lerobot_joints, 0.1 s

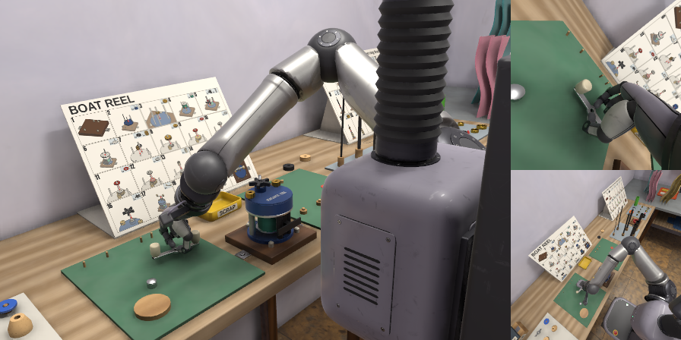R joints 125 16 52 115 -111 -57 106, 473 33 9, 0 0 -100, 100 0 0, 5, tips 15 27 91, 15 52 91, 6 38 53, -9 36 47. Torso joints 598. Base. Camera -158 409 429, 69 -64 -35, -69 -72 -5
{"j1.pos": 124.7, "j2.pos": 16.2, "j3.pos": 51.8, "j4.pos": 115.1, "j5.pos": -110.9, "j6.pos": -56.5, "j7.pos": 105.6, "grip.pos": 7, "thumb_x.pos": 14.5, "thumb_y.pos": 27.1, "thumb_z.pos": 90.5, "index_x.pos": 14.9, "index_y.pos": 52.2, "index_z.pos": 91.4, "middle_x.pos": 5.6, "middle_y.pos": 38.2, "middle_z.pos": 52.5, "ring_x.pos": -8.9, "ring_y.pos": 35.9, "ring_z.pos": 47.2, "t1.pos": 597.6, "forward.pos": 0.0, "left.pos": 0.0, "turn_left.pos": 0.0}

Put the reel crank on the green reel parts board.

{"j1.pos": 124.4, "j2.pos": 16.1, "j3.pos": 51.6, "j4.pos": 115.1, "j5.pos": -111.4, "j6.pos": -56.5, "j7.pos": 106.0, "grip.pos": 0, "thumb_x.pos": 14.6, "thumb_y.pos": 30.1, "thumb_z.pos": 89.5, "index_x.pos": 15.1, "index_y.pos": 49.2, "index_z.pos": 90.4, "middle_x.pos": 5.7, "middle_y.pos": 37.1, "middle_z.pos": 54.5, "ring_x.pos": -9.0, "ring_y.pos": 35.9, "ring_z.pos": 47.7, "t1.pos": 597.6, "forward.pos": 0.0, "left.pos": -0.1, "turn_left.pos": 0.0}
